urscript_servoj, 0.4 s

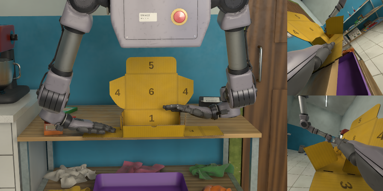R joints 12 11 72 90 -94 -73, 406 -119 850, -25 68 -69, 30 73 61, 30, tips 56 104 74, 30 143 97, 5 154 102, -20 144 98, -45 124 82. L joints 6 20 76 80 -76 -95, 427 247 773, 14 -34 -93, -21 91 -36, 28, tips 53 -105 74, 30 -143 97, 5 -153 102, -20 -144 98, -44 -122 85. Torso joints 538. Base. Camera -1346 89 1309, 98 -3 -18, -3 -100 -1
servoj([0.2077, 0.1996, 1.2568, 1.5750, -1.6326, -1.2806]) # right
rq_move(176) # right
set_thumb([0.056, 0.104, 0.074]) # right
set_index([0.030, 0.143, 0.097]) # right
set_middle([0.005, 0.154, 0.102]) # right
set_ring([-0.020, 0.144, 0.098]) # right
set_little([-0.045, 0.124, 0.082]) # right
servoj([0.0973, 0.3564, 1.3181, 1.3878, -1.3339, -1.6573]) # left
rq_move(180) # left
set_thumb([0.053, -0.105, 0.074]) # left
set_index([0.030, -0.143, 0.097]) # left
set_middle([0.005, -0.153, 0.102]) # left
set_ring([-0.020, -0.144, 0.098]) # left
set_little([-0.044, -0.122, 0.085]) # left
set_torso([0.538])
set_base([0.000, 0.000, 0.0000])

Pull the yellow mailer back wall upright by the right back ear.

servoj([0.2199, 0.1928, 1.2166, 1.5607, -1.6419, -1.2354]) # right
rq_move(177) # right
set_index([0.031, 0.143, 0.097]) # right
set_ring([-0.019, 0.144, 0.098]) # right
set_little([-0.043, 0.116, 0.092]) # right
servoj([0.0695, 0.3504, 1.4008, 1.3022, -1.3320, -1.5748]) # left
rq_move(220) # left
set_thumb([0.056, -0.104, 0.074]) # left
set_index([0.028, -0.127, 0.111]) # left
set_middle([0.005, -0.138, 0.116]) # left
set_ring([-0.020, -0.143, 0.098]) # left
set_torso([0.536])
set_base([0.000, 0.000, -0.0003])
